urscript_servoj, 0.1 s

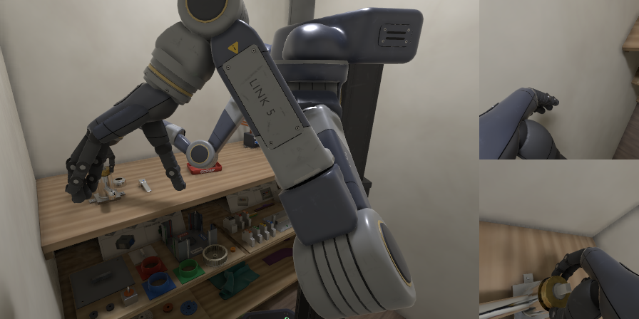R joints -11 45 33 73 -15 -75 -13, 639 -276 114, 0 1 -100, 99 -16 -1, 38, tips 7 20 124, 26 72 125, 7 74 125, -10 40 59, -21 40 54. L joints -101 -66 141 125 74 -112 23, 361 338 326, 0 0 -100, -100 0 0, 96, tips 15 12 123, 21 -106 124, 4 -106 125, -13 -107 122, -28 -104 102. Torso joints 656. Base. Camera 263 684 480, -12 -94 -33, -99 13 1
servoj([-0.1906, 0.7785, 0.5759, 1.2669, -0.2679, -1.3024, -0.2261]) # right
rq_move(154) # right
set_thumb([0.007, 0.020, 0.124]) # right
set_index([0.026, 0.072, 0.125]) # right
set_middle([0.007, 0.074, 0.125]) # right
set_ring([-0.010, 0.040, 0.059]) # right
set_little([-0.021, 0.040, 0.054]) # right
servoj([-1.7609, -1.1589, 2.4580, 2.1772, 1.2902, -1.9526, 0.3999]) # left
rq_move(0) # left
set_thumb([0.015, 0.012, 0.123]) # left
set_index([0.021, -0.106, 0.124]) # left
set_middle([0.004, -0.106, 0.125]) # left
set_ring([-0.013, -0.107, 0.122]) # left
set_little([-0.028, -0.104, 0.102]) # left
set_torso([0.656])
set_base([0.000, 0.000, 0.0000])

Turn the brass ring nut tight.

servoj([-0.2837, 0.7983, 0.5943, 1.2447, -0.5602, -1.2825, 0.1838]) # right
rq_move(197) # right
set_thumb([0.021, 0.044, 0.118]) # right
set_index([0.022, 0.061, 0.123]) # right
set_middle([0.006, 0.062, 0.122]) # right
set_ring([-0.010, 0.041, 0.057]) # right
set_little([-0.021, 0.041, 0.052]) # right
servoj([-1.7598, -1.1567, 2.4568, 2.1773, 1.2888, -1.9514, 0.3979]) # left
set_base([0.000, 0.000, -0.0007])
